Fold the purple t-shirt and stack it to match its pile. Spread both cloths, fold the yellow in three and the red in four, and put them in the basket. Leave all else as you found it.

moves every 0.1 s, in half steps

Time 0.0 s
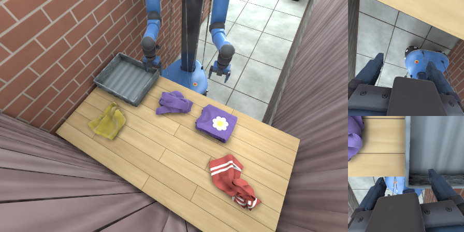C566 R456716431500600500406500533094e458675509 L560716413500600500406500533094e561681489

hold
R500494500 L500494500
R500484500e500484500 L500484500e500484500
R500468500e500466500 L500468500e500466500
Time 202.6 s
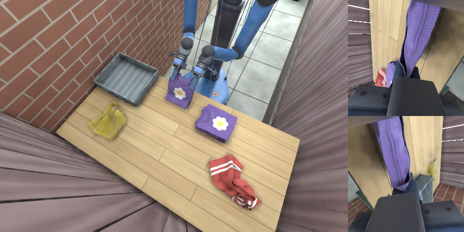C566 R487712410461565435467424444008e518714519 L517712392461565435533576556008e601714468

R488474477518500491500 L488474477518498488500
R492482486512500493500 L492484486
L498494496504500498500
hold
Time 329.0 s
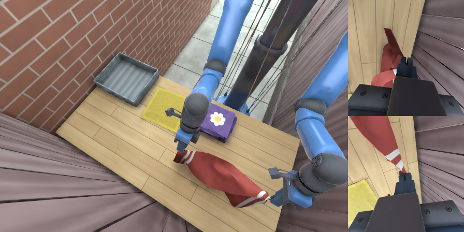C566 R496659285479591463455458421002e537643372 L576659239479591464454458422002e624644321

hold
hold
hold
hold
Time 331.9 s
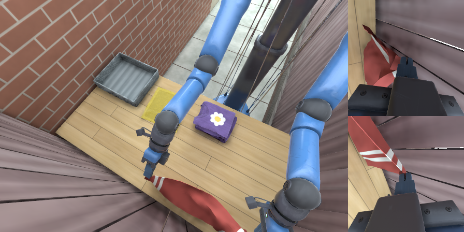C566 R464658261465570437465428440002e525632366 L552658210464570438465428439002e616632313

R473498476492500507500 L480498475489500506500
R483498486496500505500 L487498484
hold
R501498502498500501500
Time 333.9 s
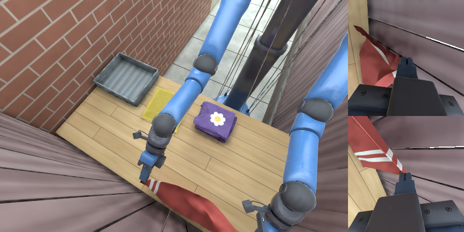C566 R461658258463567435467425442002e524630365 L549658207463567436467426442002e614630311

hold
hold
hold
hold
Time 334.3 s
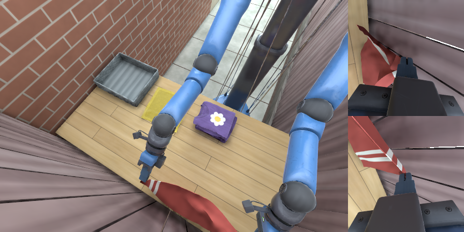C566 R461658258463567435467425442002e524630365 L549658207463567436467426442002e614630311

hold
hold
hold
hold
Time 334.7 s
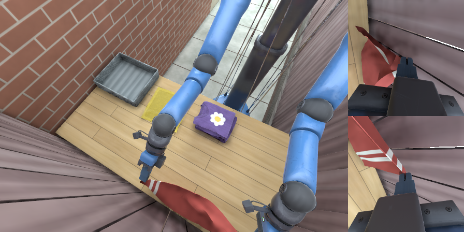C566 R461658258463567435467425442002e524630365 L549658207463567436467426442002e614630311

hold
hold
hold
hold
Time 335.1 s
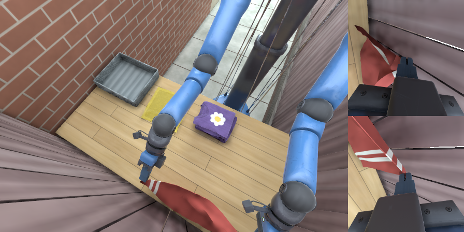C566 R461658258463567435467425442002e524630365 L549658207463567436467426442002e614630311

hold
hold
hold
hold
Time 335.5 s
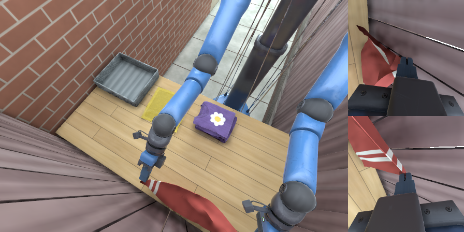C566 R461658258463567435467425442002e524630365 L549658207463567436467426442002e614630311

hold
hold
hold
hold
hold
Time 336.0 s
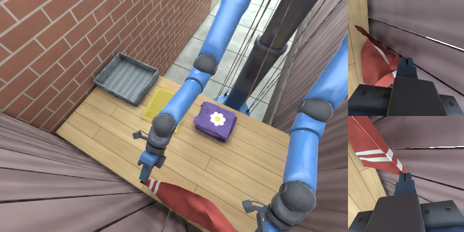C566 R461658258463567435467425442002e524630365 L549658207463567436467426442002e614630311

hold
R493504492496500502500 L499504489496500502500
R485512485493500504500 L500512479493500504500
R483514484491500505500 L500514475491500505500
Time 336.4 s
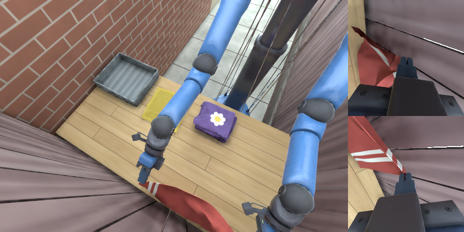C566 R459660256462564433468423445002e523628364 L549660204462564434468423444002e614629311

R484514488493500504500 L499514478491500505500
R494520497 L501518490496500502500
R503526505502500499500 L505526504502500499500
R507528512504500498500 L506528511504500498500
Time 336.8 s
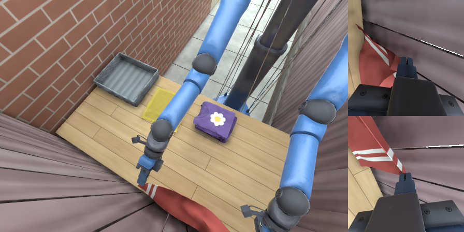C566 R458665256461563432469422446002e522628364 L550665202461563433468422446002e615628310

R508528514504500498500 L508528514504500498500
R512526523505500497500 L512524523504500498500
R516522530505500497500 L517522532505500497500
R519518535505500497500 L519520535507500496500
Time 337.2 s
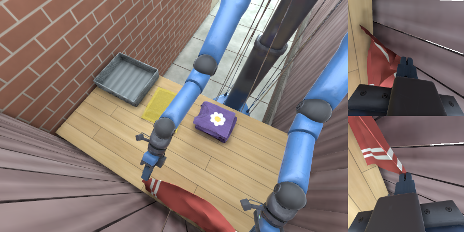C566 R461671261463566435467425443002e524633367 L553671207462566435467425443002e617633313

R522518536505500497500 L519518535507500496500
R521518534505500497500 L519520535505500497500
R520520532505500497500 L518520533505500497500
R518520533505500497500 L518520533505500497500
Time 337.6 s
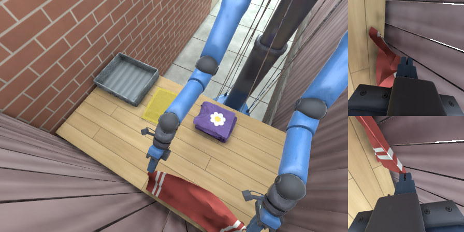C566 R466675268464569437466428440002e528640373 L557675215464570438465429439002e620640318

R518522533507500496500 L520520532505500497500
R518520533506500494500 L520520532505500497500
R518520533504500495500 L520520532505500497500
R517524532504500498500 L517522532505500497500
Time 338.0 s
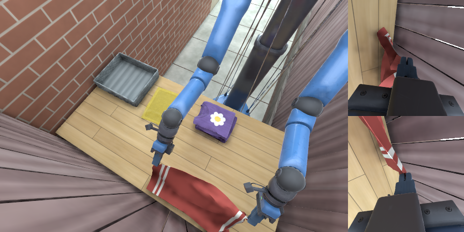C566 R470680276466573440463432437002e531645378 L561680222466573441464432437002e623646324

R518524529504500498500 L516524530504500498500
R518524529504500498500 L516526530504500498500
R518526529505500497500 L518526529504500498500
R516526530505500497500 L518526529504500498500
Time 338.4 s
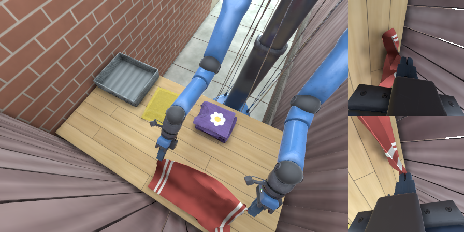C566 R474685282468575443462434435002e534650383 L565685229467575443463434435002e626650329

R516526530504500498500 L518526529505500497500
R517528532504500498500 L516526530505500497500
R516526530504500498500 L516526530504500498500
R514524526504500498500 L515526528504500498500
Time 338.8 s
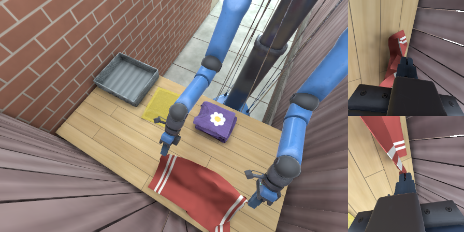C566 R477691288469577445461437433002e537654388 L569691235468578445461437433002e629654334

R515526524504500498500 L513526525504500498500
R515526524504500498500 L513526525504500498500
R513526525504500498500 L515526524504500498500
R512526523504500498500 L515526524504500498500
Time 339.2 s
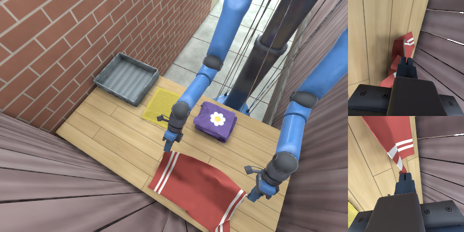C566 R480697294470579447460439431002e539656392 L572697240469579448460439431002e632657338

R513528525504500498500 L513526525504500498500
R513526525504500498500 L513526525504500498500
R513526525504500498500 L512526523
R514524522504500498500 L514526522504500498500
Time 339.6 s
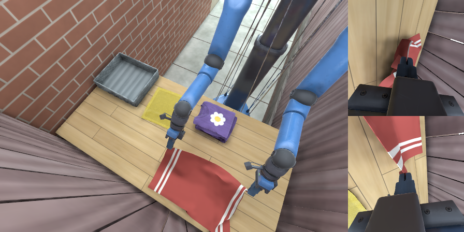C566 R483703299471581449459441430002e542659396 L575703245470581449460441430002e635659342

R515526524 L515528524
R513530525504500498500 L513530525504500498500
R513536525 L513534525504500498500
R513536525504500498500 L513536525504500498500
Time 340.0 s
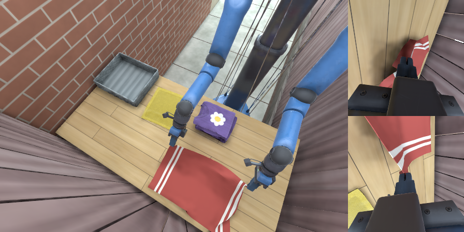C566 R486709303472582451459443429002e544660400 L577709250471582451459443429002e637661346

R513536525 L515538524504500498500
R512536523502500499500 L512536523
R513536525504500498500 L513536525504500498500
R515536524504500498500 L513534525
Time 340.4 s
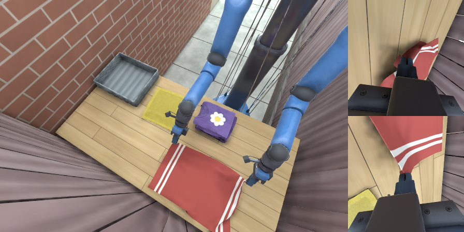C566 R489719309473584453458446427002e547662404 L581718256473584453458446427002e639662350

R514532522504500498500 L514532522504500498500
R509520516 L510522515
hold
hold
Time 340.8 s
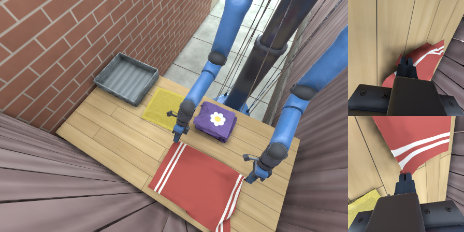C566 R491722312474585454458447427002e548663406 L582722258473585454458447426002e641663352

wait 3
R500500500
hold
hold
R495482491498500501500 L495482491498500501500
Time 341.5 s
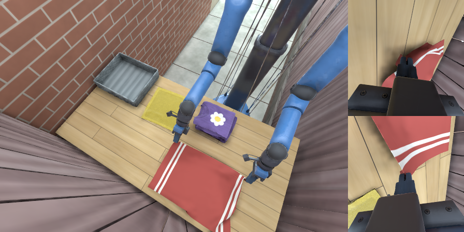C566 R491722312474585454458447427002e548663406 L582722258473585454458447426002e641663352

R492464481 L492464481
R490458478498500501500 L492458477498500501500
R490460478498500501500 L491460475496500502500
R490458478496500502500 L490460478
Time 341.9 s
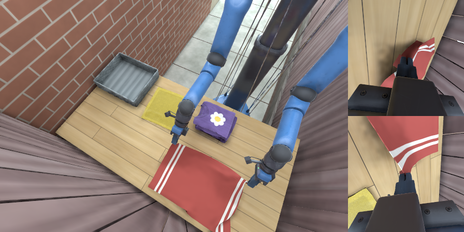C566 R489714307473584452458445428002e546662403 L580714254472584453458445428002e639662349

R489458479 L490458478498500501500
R489458479498500501500 L492458477498500501500
R490458478498500501500 L492458477496500502500
R491460480496500502500 L490458478
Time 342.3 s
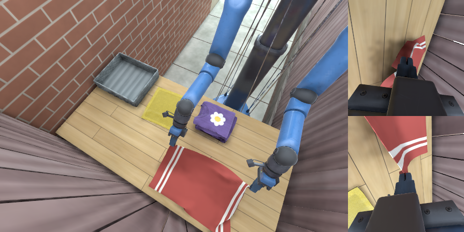C566 R486704302472582451459443429002e544660399 L578704248471582451459443429002e637660345

R489460479 L490460478498500501500
R487458475496500502500 L488458474496500502500
R485458472496500502500 L485458472496500502500
R484458470496500502500 L485458472496500502500
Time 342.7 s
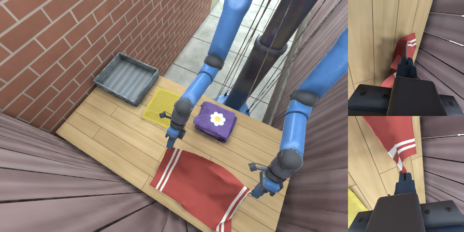C566 R483695296471581449460441430002e541658395 L575695242470581449460441430002e634658340

R484460470496500502500 L485460472496500502500
R484460470496500502500 L484458470495500503500
R483458473495500503500 L484458470495500503500
R483458473495500503500 L483460473496500502500
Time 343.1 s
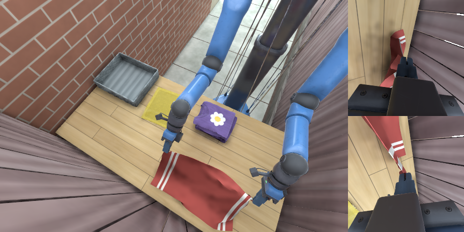C566 R479686290469578446461438432002e538655389 L571686236469579447461438432002e631655335

R484458470496500502500 L483460473496500502500
R484458470496500502500 L482458471496500502500
R483460473495500503500 L484458470495500503500
R482460471495500503500 L483460468495500503500
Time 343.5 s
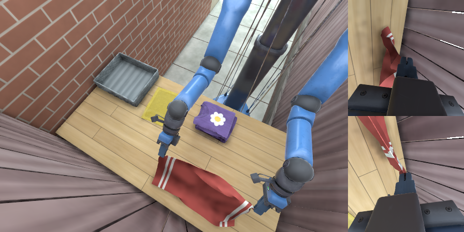C566 R476678284468577444462436434002e535651384 L568678230468577445462436434002e627651329

R482460467495500503500 L483462468495500503500
R481462465495500503500 L482462467495500503500
R482462467495500503500 L482462467495500503500
R482462467495500503500 L479462466495500503500
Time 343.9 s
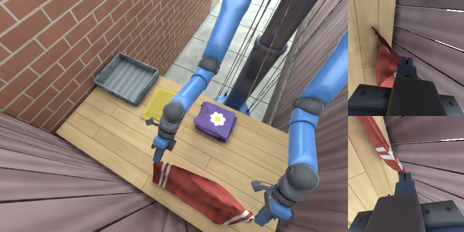C566 R471669276467573441463432437002e531645378 L563669222466574441463432436002e624646323

R482464467496500505500 L479462466495500503500
R480462468496500505500 L482462467495500503500
R480462468495500503500 L482462467495500503500
R479468466493500504500 L482468467493500504500
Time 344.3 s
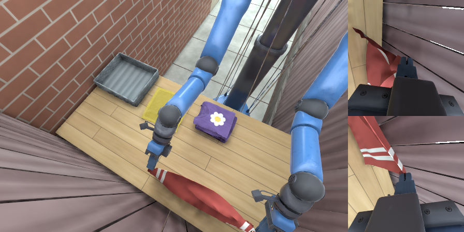C566 R466661268465570438465429439002e528639372 L559661214464570439465429439002e620639317

R481476465491500505500 L479476466491500505500
R481480465491500505500 L479480466489500506500
R481478465489500506500 L479478466490500507500
R479478466489500506500 L481478465490500507500
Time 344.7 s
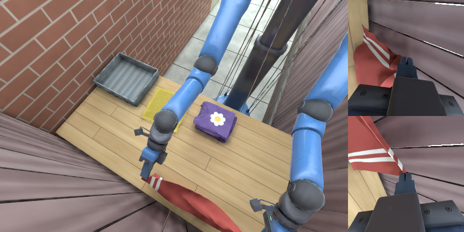C566 R462656260462564433468423444002e525633367 L554656206461564434468423444002e618634313

R483480468491500505500 L483478468491500505500
R490486481495500503500 L490486481495500503500
hold
hold
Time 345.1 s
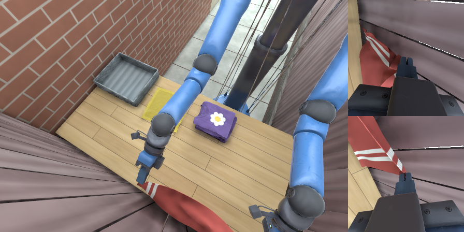C566 R460654256461562431469421447002e523629365 L552654202460562432469421447002e616630310

hold
hold
hold
hold
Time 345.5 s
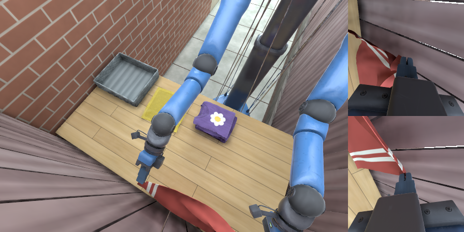C566 R460654256461561431469421447002e523630365 L552654203460562432469421447002e616630310

hold
hold
hold
hold
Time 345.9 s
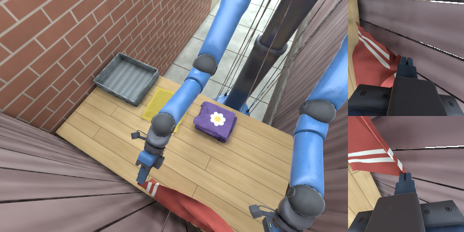C566 R460654256461561431469421447002e523630365 L552654202460562432469421447002e616630310

hold
hold
hold
hold
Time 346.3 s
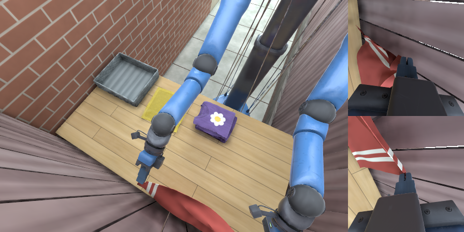C566 R460654256461561431469421447002e523630365 L552654202460562432469421447002e616630310

hold
hold
hold
hold
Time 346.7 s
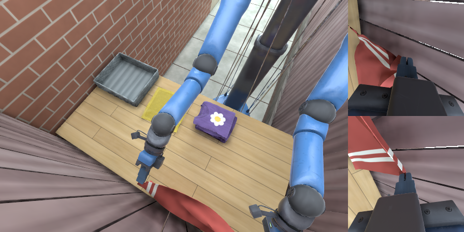C566 R460654256461561431469421447002e523630365 L552654202460562432469421447002e616630310

hold
hold
hold
hold
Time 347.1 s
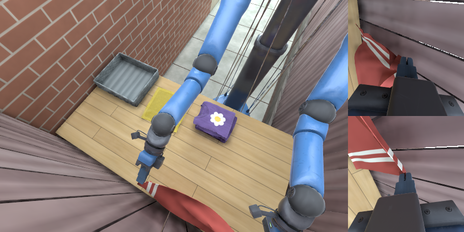C566 R460654256461561431469421447002e523630365 L552654202460562432469421447002e616630310

hold
hold
hold
hold
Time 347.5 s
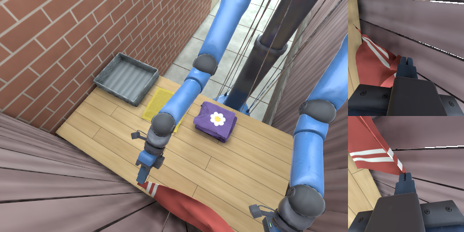C566 R460654256461561431469421447002e523630365 L552654202460562432469421447002e616630310

hold
hold
hold
hold
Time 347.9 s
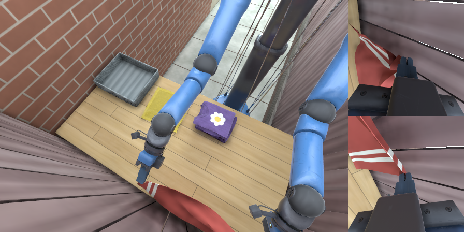C566 R460654256461561431469421447002e523630365 L552654202460562432469421447002e616630310

hold
hold
hold
hold
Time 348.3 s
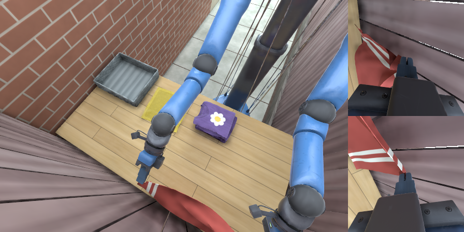C566 R460654256461561431469421447002e523630365 L552654202460562432469421447002e616630310

hold
hold
R504506507502500499500 L504506507502500499500
R508514514 L508512514
R509516516504500498500 L509516516504500498500
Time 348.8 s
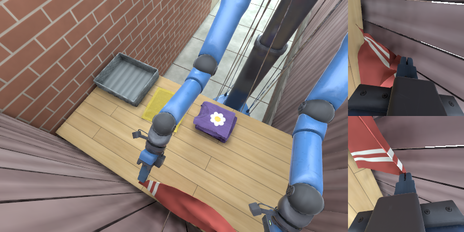C566 R461657258461563432469422446002e524631366 L553657204461563433469422446002e617632311

R509516518505500497500 L509516516504500498500
R512514523505500497500 L514516522505500497500
R516518530505500497500 L518518529507500496500
R519518531505500497500 L519516531507500496500
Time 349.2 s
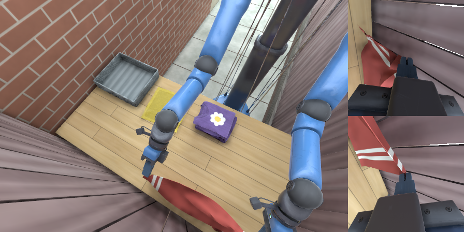C566 R463660263463566434467425443002e526635369 L556660208462566435467425443002e619635314

R519518531507500496500 L518518533507500496500
R517518532507500496500 L518518533505500497500
R518520533507500496500 L517518532504500495500
R517522532507500496500 L517522532506500494500
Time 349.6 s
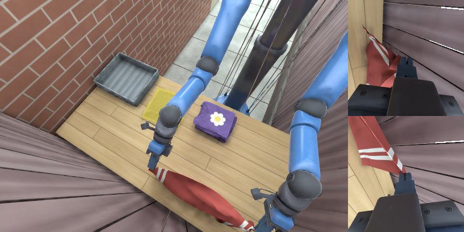C566 R468665270465571438465429439002e528640373 L560664216464570439464429439002e621641319

R518524529507500496500 L516524530507500496500
R519526531507500496500 L518526529507500496500
R517526532507500496500 L519528531507500496500
R517526532507500496500 L519526531507500496500
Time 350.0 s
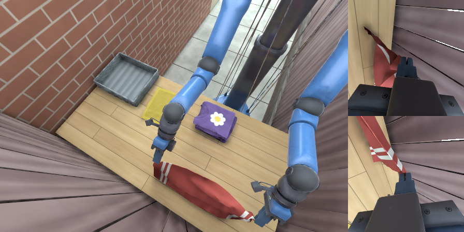C566 R472671277467575442463434435002e531645377 L564671223467575443462434435002e624645323

R517526532507500496500 L517526532507500496500
R518526529507500496500 L516526530507500496500
R518528529507500496500 L516528530507500496500
R515526528507500496500 L518526529507500496500
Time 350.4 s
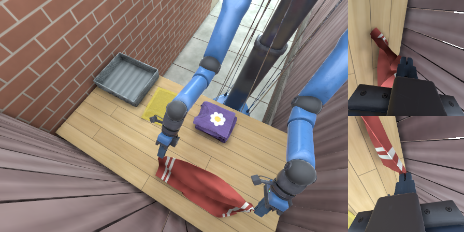C566 R476677284469579446461438432002e533649381 L568677230469579447460438432002e626649327

R515526528506500494500 L517526527507500496500
R514524526506500494500 L516524525507500496500
R514526526507500496500 L513526525507500496500
R515526524505500497500 L513526525507500496500
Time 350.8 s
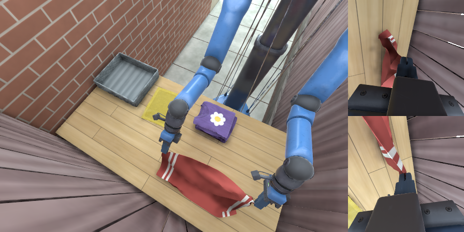C566 R479682289472582450459443429002e535651385 L571682235471582451459443429002e628652330

R516526525505500497500 L514526526505500497500
R514524526505500497500 L516524525505500497500
R514524526507500496500 L516526525507500496500
R516526525507500496500 L514524526507500496500
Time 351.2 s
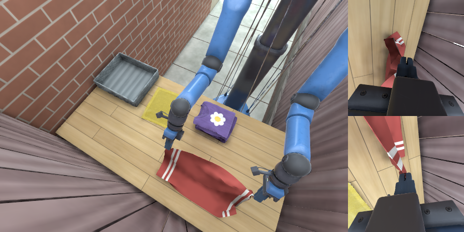C566 R482688295474585454457447427002e538654389 L575688241473585455457447427002e631654334

R515526524505500497500 L514526526505500497500
R514526526505500497500 L514526526505500497500
R514524526507500496500 L516526525507500496500
R514528526507500496500 L515526524507500496500
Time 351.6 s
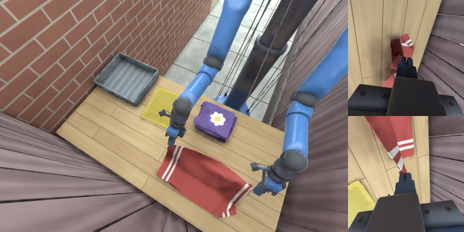C566 R485694300476588458456452424002e540656392 L578694246475588459456452424002e633657338

R514528522505500497500 L512528523505500497500
R512528523507500496500 L512530523507500496500
R512530523507500496500 L512528523506500494500
R512530523507500496500 L514528522506500494500
